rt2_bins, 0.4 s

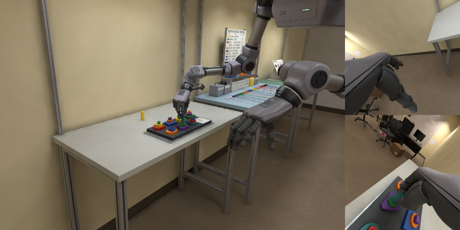R 444 -290 949, 3 7 -100, 73 67 7, 7, tips 14 33 124, 21 58 126, 5 53 125, -12 43 56, -28 40 51. L 493 357 1074, 12 3 -99, -98 18 -11, 96, tips 15 12 123, 26 -105 124, 5 -106 125, -16 -106 122, -40 -102 103. Base. Camera 885 846 1340, -30 -90 -31, -95 31 2

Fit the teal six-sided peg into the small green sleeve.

0 128 128 121 128 128 128 255 128 128 128 128 128 128 128 129 128 128 128 128 128 128 128 128 128 128 128 128 128 0 128 128 128 128 128 128 128 128 128 128 128 128 128 128 128 128 128 128
